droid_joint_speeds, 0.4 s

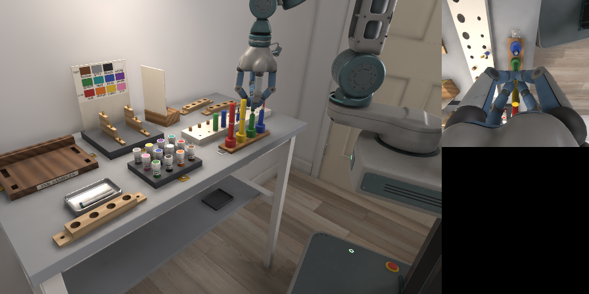R joints 1 -23 -8 128 0 60 -100, 474 94 124, 0 0 -100, -52 85 0, 6, tips 0 -11 157, 12 0 157, 0 14 157, -13 0 157. Torso joints 499. Base. Camera 173 850 408, 41 -77 -48, -87 -49 4

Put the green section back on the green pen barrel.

[0.01, 0.00, 0.04, 0.05, 0.00, -0.09, -0.01, 1.00, 0.000, 0.000, 0.000, 0.000, 0.000, 0.000, 0.000, 0.000, 0.000, 0.000, 0.000, 0.000, 0.000, 0.000, 0.000, 0.000]
